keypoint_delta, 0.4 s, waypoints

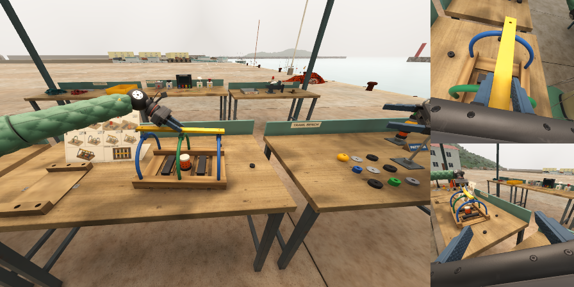R 613 178 481, -81 7 58, 54 -26 80, 110. L -163 284 609, 79 61 -2, -2 0 -100, 31. Base. Head -4 31. Camera 533, 0 52 85, 100 0 0

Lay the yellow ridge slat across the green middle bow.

R500500500 L499506500503496531501496470 B500500500 E501500
